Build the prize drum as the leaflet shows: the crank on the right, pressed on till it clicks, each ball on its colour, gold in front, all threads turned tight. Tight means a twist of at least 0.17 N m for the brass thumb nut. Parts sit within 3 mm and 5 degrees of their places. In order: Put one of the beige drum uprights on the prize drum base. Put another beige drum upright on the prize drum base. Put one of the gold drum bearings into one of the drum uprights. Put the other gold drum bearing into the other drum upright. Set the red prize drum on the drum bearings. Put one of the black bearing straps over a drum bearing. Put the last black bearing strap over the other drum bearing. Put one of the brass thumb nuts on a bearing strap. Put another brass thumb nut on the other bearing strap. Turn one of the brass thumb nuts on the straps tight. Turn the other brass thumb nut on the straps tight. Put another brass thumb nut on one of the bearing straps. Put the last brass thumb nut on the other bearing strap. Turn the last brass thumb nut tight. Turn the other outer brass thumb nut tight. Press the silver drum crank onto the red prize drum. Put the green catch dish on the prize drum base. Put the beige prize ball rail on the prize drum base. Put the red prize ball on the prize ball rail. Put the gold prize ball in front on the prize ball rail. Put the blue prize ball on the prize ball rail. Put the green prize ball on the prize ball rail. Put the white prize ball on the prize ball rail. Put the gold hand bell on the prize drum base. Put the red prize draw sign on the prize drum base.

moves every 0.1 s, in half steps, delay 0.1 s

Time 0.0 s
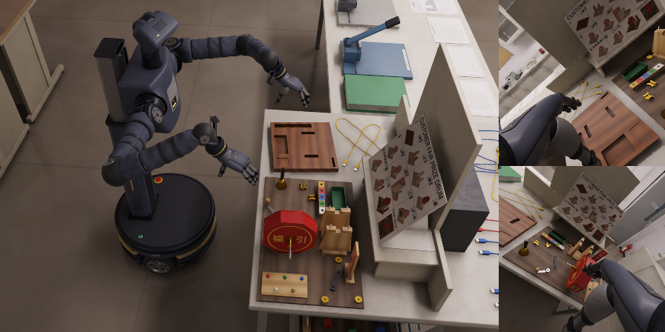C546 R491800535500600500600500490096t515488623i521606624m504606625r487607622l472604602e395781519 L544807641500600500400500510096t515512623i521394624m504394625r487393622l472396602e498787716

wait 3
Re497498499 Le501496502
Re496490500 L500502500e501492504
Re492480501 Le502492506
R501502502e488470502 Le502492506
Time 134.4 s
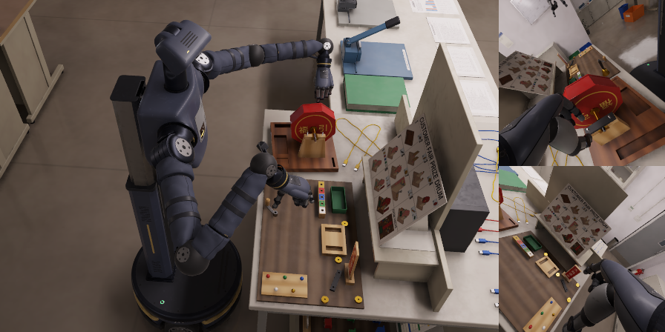C546 R535777486500600500598500518065t515492624i516600625m506543575r490540566l479539560e463772434 L575824671495600496498503600015t515474624i515431626m507456574r490460566l478461559e505778682

R531560491500514500500t500513500i500487500
R540576487500516500500t500513500i500486500
R546584485499518498500t500513500i500487500
R546588485499520498500t500512500i500487500
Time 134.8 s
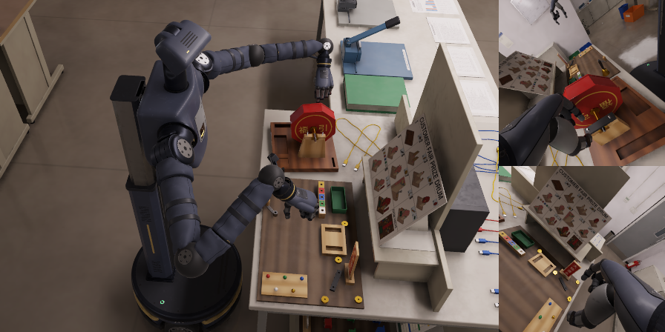C546 R543791484500600500600500508039t515509624i516583625m506543575r490540566l479539559e463776435 L575824671495600496498503600015t515474624i515431626m507456574r490460566l478461559e505778682

R546590485499520498500t500511500i500488500
R546588485499520498500t500509500i500495500
R546588485499520498500t500507500i500496500
R548588486499520498500t501509498i501488497m500500499r500501499l500500499
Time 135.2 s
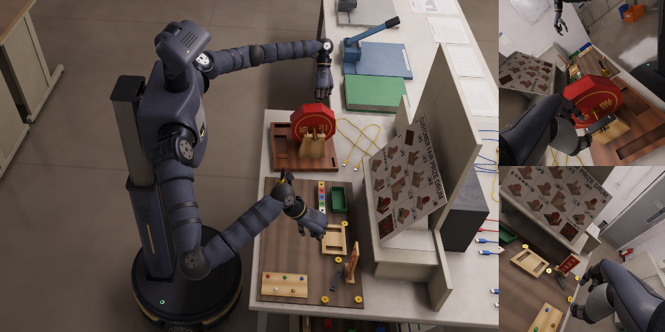C546 R553811481500600500600500493021t515522624i516571625m506543574r490540566l479539559e464785438 L575824671495600496498503600015t515474624i515431626m507456574r490460566l478461559e505778682

R548590486499520498500t500501500i499498500m500501500r500501500l500501500
R548588485499520498500t501513497i501488497m500500499r500501499l500500499
R546588485499520498500t502526491i503477491m500500497r500500497l500500498
R546588485499520498500t499497501i499504501m500500501r500500501l500500501
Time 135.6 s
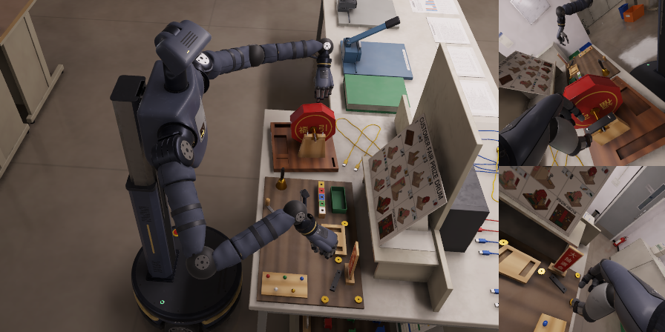C546 R563831478501600500598500478006t516531623i516561623m506543574r490541565l479539559e468795445 L575824671495600496498503600015t515474624i515431626m507456574r490460566l478461559e505778682

R548588485499520498500m500500501l500500501
R546586487499520498500r500500502
R545580488499520498500
R536564489499516498500i500502500
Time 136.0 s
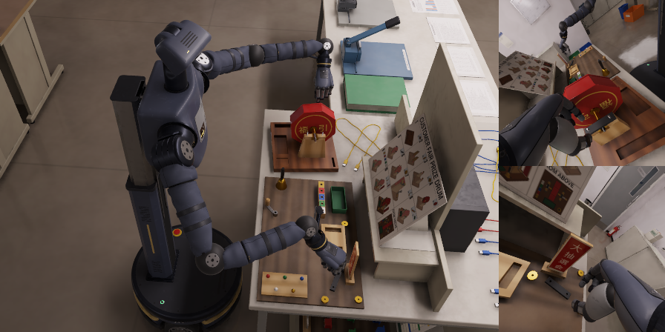C546 R573850475501600500593500464015t515526624i515568625m506543574r490540566l478539559e473805454 L575824671495600496498503600015t515474624i515431626m507456574r490460566l478461559e505778682

R525544493499510498500
R515524494499506498500
hold
hold
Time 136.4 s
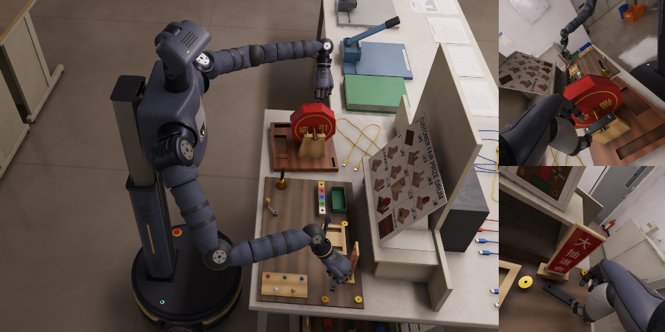C546 R578859473501600500591499458017t515524625i515569625m506543574r490540566l478539559e477809460 L575824671495600496498503600015t515474624i515431626m507456574r490460566l478461559e505778682

hold
hold
R500510500
R501524502
R499538503
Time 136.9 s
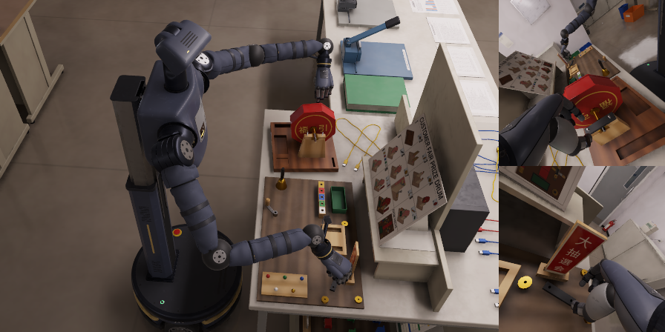C546 R578861473501600500590499457017t515524625i515569625m506543574r490540566l478539559e477809461 L575824671495600496498503600015t515474624i515431626m507456574r490460566l478461559e505778682

R500546504497500499500
R501546502
R501538502e503506508
R501526502e501502504
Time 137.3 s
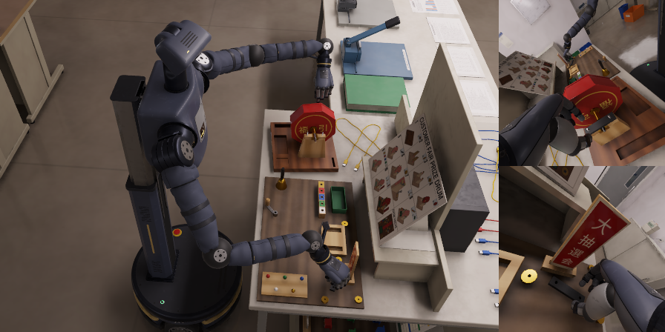C546 R578871474501600499590498457017t515524625i515569625m506543574r490540566l478539559e478812464 L575824671495600496498503600015t515474624i515431626m507456574r490460566l478461559e505778682

R501512497
R500506500
hold
hold
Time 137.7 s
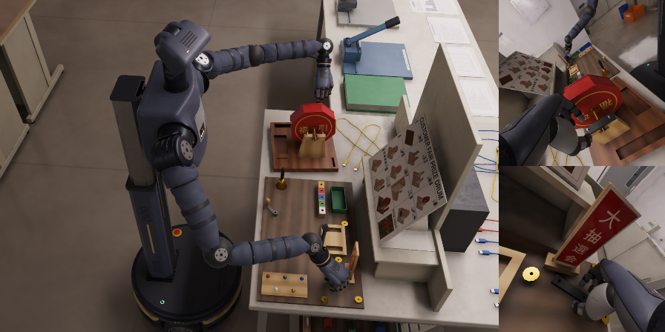C546 R579872474502600499590498457017t514524624i515569625m506543574r490540566l478539559e478812465 L575824671495600496498504600015t515474624i515431626m507456574r490460566l478461559e505778682

R499504498t501500500
Rt501505500i500497500
Rt501506500i500496500
Ri500496500
Rt500506499i500496500
Rt500506499i500496500
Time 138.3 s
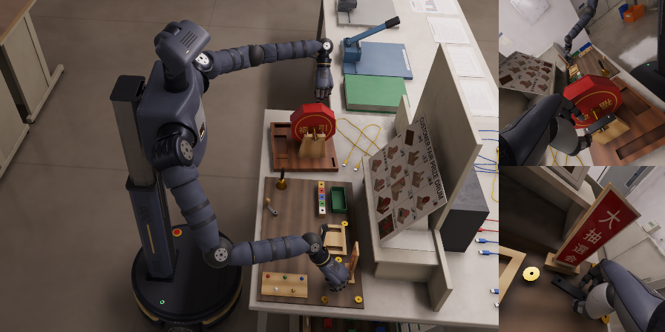C546 R578872474502600499590498457012t515527625i515566625m506543574r490540566l478539559e478812464 L575824671495600496498504600015t515474624i515431626m507456574r490460566l478461559e505778682

Ri500496500
Rt500504500i500495500
Rt500504500i500495500
Rt500501499i500498499
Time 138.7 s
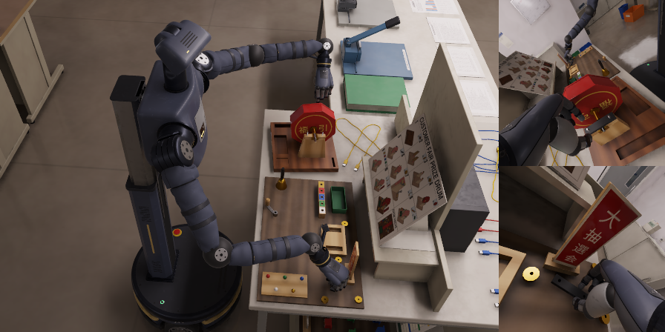C546 R579872474502600499590498457007t515531624i515562626m506543574r490540566l478539559e478812464 L575824671495600496498504600015t515474624i515431626m507456574r490460566l478461559e505778682

Rt501506498i501495498m500500498r500500498l501500499
Rt501507498i501494498m500500497r500500497l501500497
Rm500500497
Rm500500497r500500497l501500497
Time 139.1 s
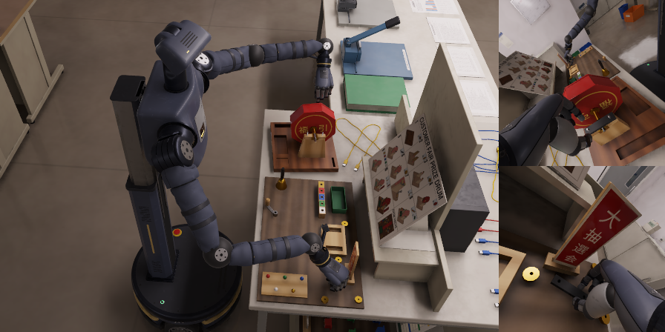C546 R579872474502600499590498457006t515531624i516560625m507543572r490540564l479539558e478812465 L575824671495600496498504600015t515474624i515431626m507456574r490460566l478461559e505778682

Ri501494498m500500497r500500497
Rt501507498m500500497l500500498
Rm500500497r500500497l500500498 L502498499
R499498498 L502490499
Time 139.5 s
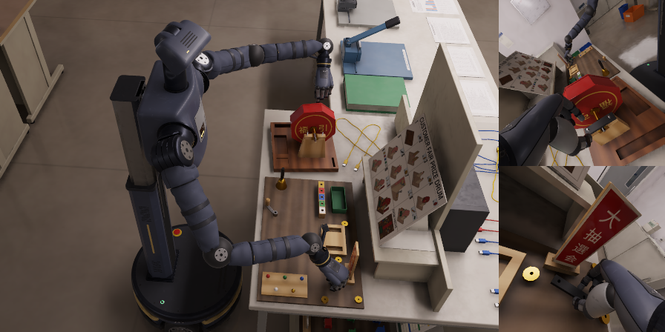C546 R579872474502600499590498457006t515531624i516560625m507544569r490540561l479539555e478812465 L575824671495600496498504600015t515474624i515431626m507456574r490460566l478461559e505778682

R499490498m500500497r500501498l500501498 L499476498
R500468500 L499456498
R497444503 L498442501e502472510
R489424510t501508498m500501499r499501499l500501499 L498436501
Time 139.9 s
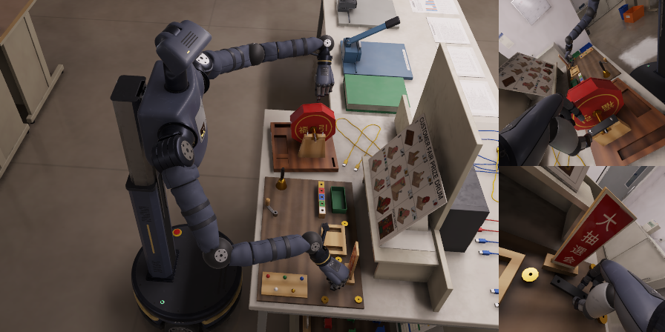C546 R578869474502600499590498457006t515531624i516560625m507544565r490541558l479540553e478811463 L575819671495600496498503600015t515474624i515431626m507456574r490460566l478461559e505776683

R481414518 L498438501
R473410525 L500452500
R466412534 L500468500
R461414540e495482481 L500486500
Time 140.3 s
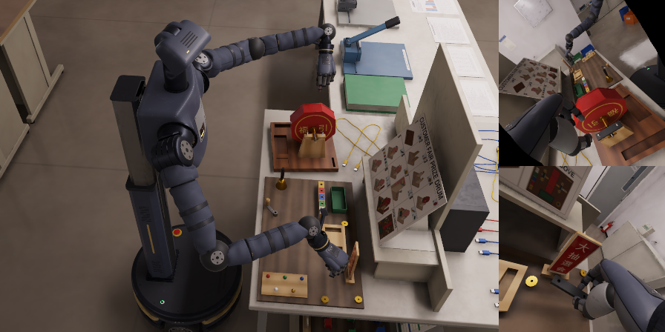C546 R575851477502600498590497457006t515532624i516560625m507545564r490542557l478541552e476808459 L575806671495600497498503600015t515474624i515431626m507456574r490460566l478461559e505770684

R459414539e500480483
R460412541e506482487 L500500500
R460414541
R463418537
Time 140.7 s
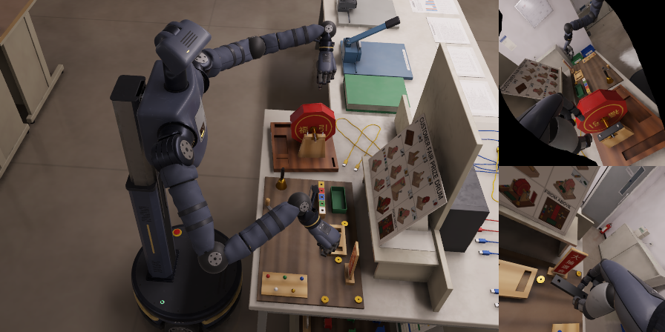C546 R566832486503600498590497457006t515532624i516560625m507545564r490542557l478541552e475804455 L575804671495600496498503600015t515474624i515431626m507456574r490460566l478461559e505770684

R466426534
R474444527
R483466517
R492482507
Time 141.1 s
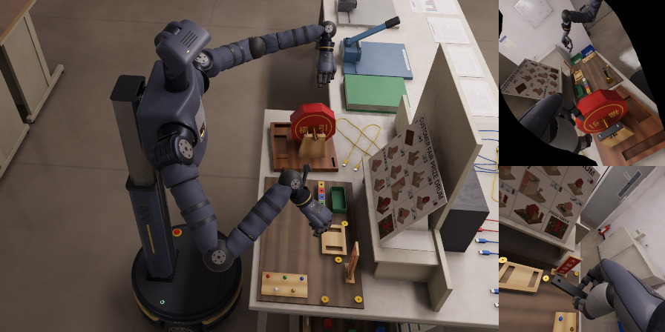C546 R558816493502600498590497457006t515532624i516560625m507545564r490542557l478541552e479802455 L575804671495600496498503600015t515474624i515431626m507456574r490460566l478461559e505770684

hold
R500500500
hold
B500500501
B500500507
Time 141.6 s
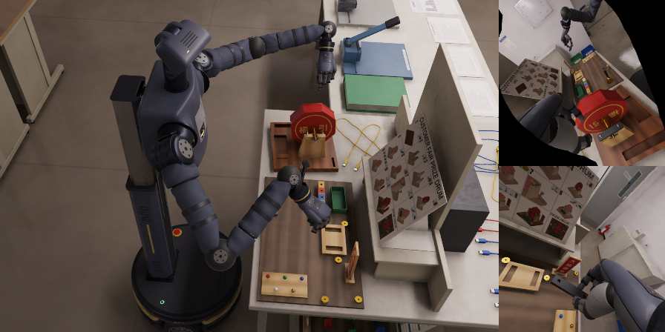C546 R557814494502600499590498457006t515532624i516560625m507545564r490542557l478541552e480801455 L575804671495600496498503600015t515474624i515431626m507456574r490460566l478461559e505770684

B500500520
R501500502 L499500503 B500500535
B500500548
R500498506 L498500507 B499500558
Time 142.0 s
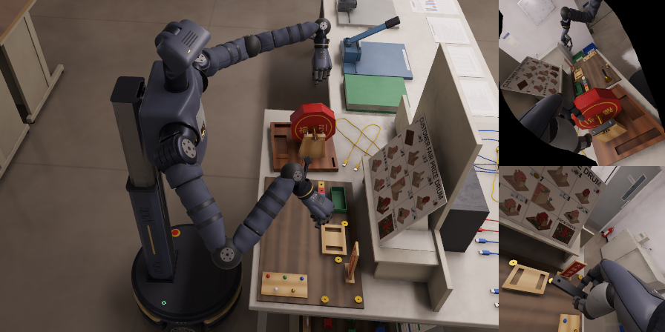C546 R561814501502600499593498463006t515532624i516560625m507545564r490542557l478541552e487801459 L569804678495600496492503600015t515474624i515431626m507456574r490460566l478461559e499770688

L498500505 B499500565
B499500570
B500500572
B500500571
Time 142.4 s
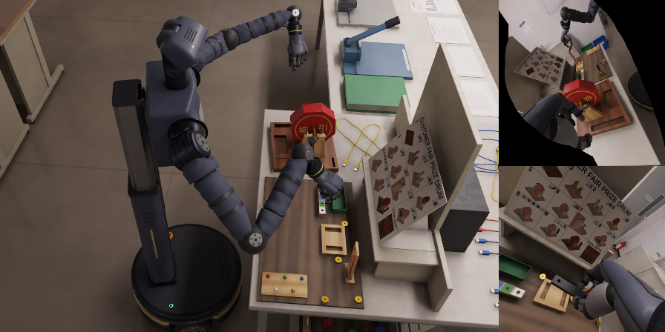C546 R572814529502600499598498481006t515532624i516560625m507545564r490542557l478541552e507801472 L545804704496600495473503596015t515474624i515431626m507456574r490460566l478461559e474770699

B499500566
B499500559
B500500550
B500500538
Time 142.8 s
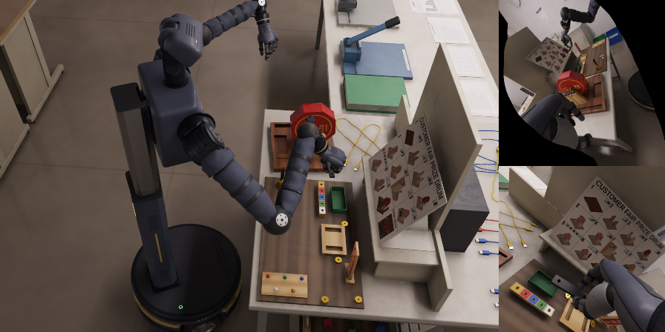C546 R577814559502600499600498502006t515532624i516560625m507545564r490542557l478541552e525801490 L514804725497600494454504589015t515474624i515431626m507456574r490460566l478461559e446770706

L503500497 B500500524
R501500497 B500500510
R500500496502500499500 L505498496
hold
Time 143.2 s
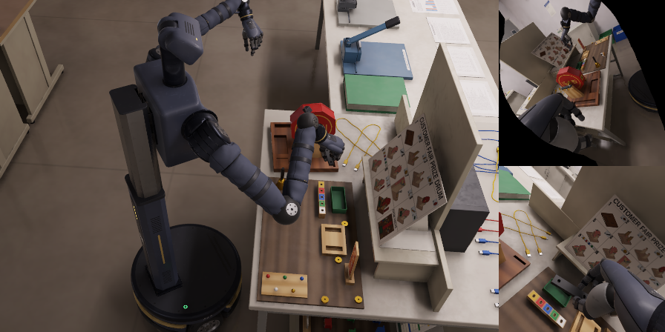C546 R577814571502600499599498510006t515532624i516560625m507545564r490542557l478541552e531801498 L501804731498600494447504585015t515474624i515431626m507456574r490460566l478461559e435770707

hold
hold
hold
R499502509500494500500
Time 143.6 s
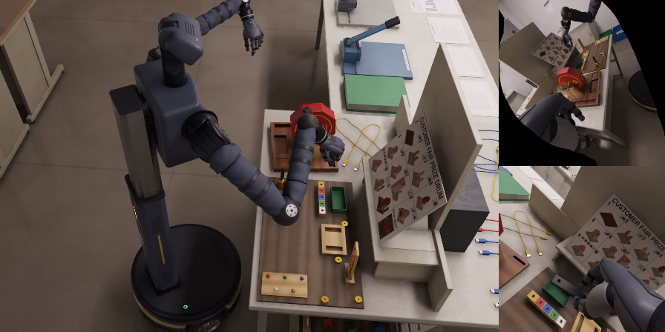C546 R577814570503600500599497510006t515532624i516560625m507545564r490542557l478541552e531801497 L502804731498600494447503585015t515474624i515431626m507456574r490460566l478461559e436770706

R500504517499488498500
R498506530499478496500
R496508542497470497500
R497508548496466495500
